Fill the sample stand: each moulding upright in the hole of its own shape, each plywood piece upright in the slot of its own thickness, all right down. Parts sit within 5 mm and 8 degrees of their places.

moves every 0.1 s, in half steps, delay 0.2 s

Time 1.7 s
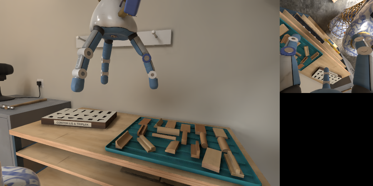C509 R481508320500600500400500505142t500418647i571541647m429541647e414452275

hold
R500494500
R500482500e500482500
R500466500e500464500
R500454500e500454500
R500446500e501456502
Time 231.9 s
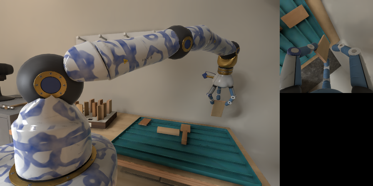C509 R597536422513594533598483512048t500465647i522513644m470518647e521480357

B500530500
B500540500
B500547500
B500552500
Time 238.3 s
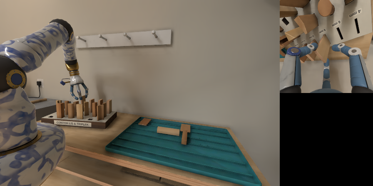C509 R397548478522597499461509591048t500465647i522513644m470518647e409461405

R500512500
R499512498
R499510498
R500510500
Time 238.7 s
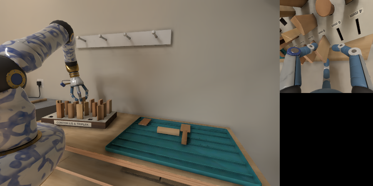C509 R397550478522597499461510591048t500465647i522513644m470518647e409462406

R500510500
R500510500
hold
R500500500
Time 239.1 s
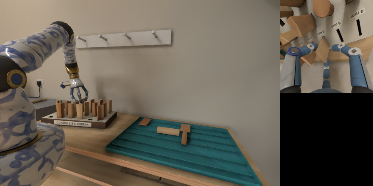C509 R397553478522597499461509591048t500465647i522513644m470518647e409463407

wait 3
R502500499
hold
Rm507492498
Rt500503499m503496499
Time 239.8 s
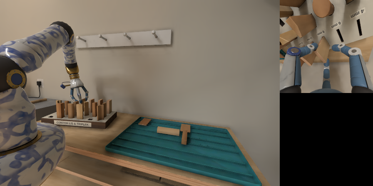C509 R397553478522597499461510591048t500465647i522513644m470518647e409463407

Rt500499500m499500500
Ri501501500m499500500
Rt500498500i502501500m498501500
Rt500498500i503502500m498501500
Rt500496500i504502500m497502500
hold
Rt500499500i506504501m499500500
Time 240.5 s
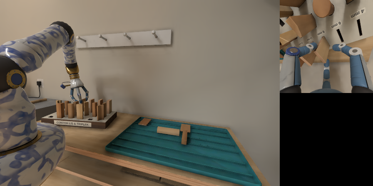C509 R397553478522597499461510591054t500462647i525514644m467520647e409463407

Ri507504502
R500498500i506504502m500499500
R504480499i504503501
R512456497t500499500i503502501
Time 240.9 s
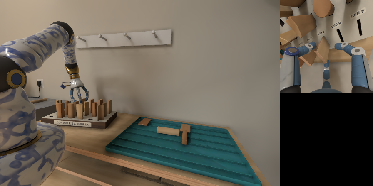C509 R397553478522597499461509591061t500461647i532518646m466520647e409463407

R541440494501498502500t500497500i504502500m498501500
R574434492503494503500
R605446488503494503500
R620466487503492503500
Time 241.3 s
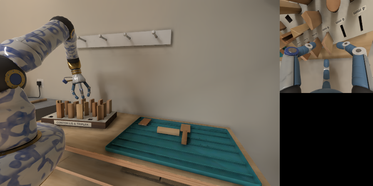C509 R403543477522598500460508591065t500459647i535520646m465521647e411459404

R627486488503492503500
R630498487504490505500
R630504485504490505500
R628506486506490504500
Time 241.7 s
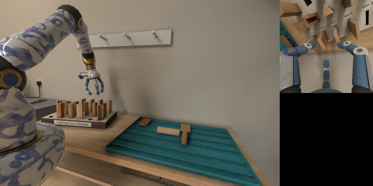C509 R428537475519598505454505589068t500458647i536521646m464521647e423452396

R628506486506488504500e570506470
R628506486506488504500
R630508487508490503500
R629508487508490503500
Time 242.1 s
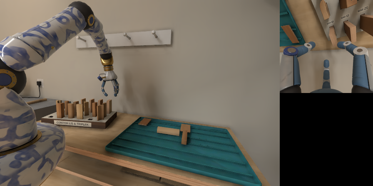C509 R456538472514598510446499584068t500458647i536521646m464521647e437451389

R628512486506490504500
R628516486506490504500
R624528487507492501500
R618542487507492501500
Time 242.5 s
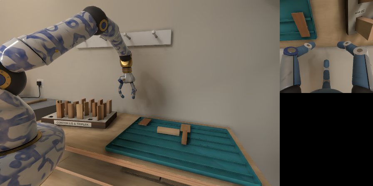C509 R483541469510598515440494580068t500458647i536521646m464521647e451457385

R600566490
R579586492503498501500
R548586496
R523568497
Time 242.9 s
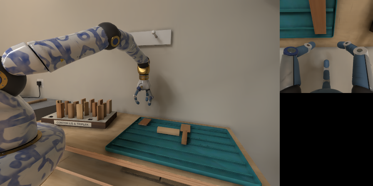C509 R506552467507598519437490577068t500458647i536521646m464521647e463470384

R506540500501500497500
R500516500
hold
hold
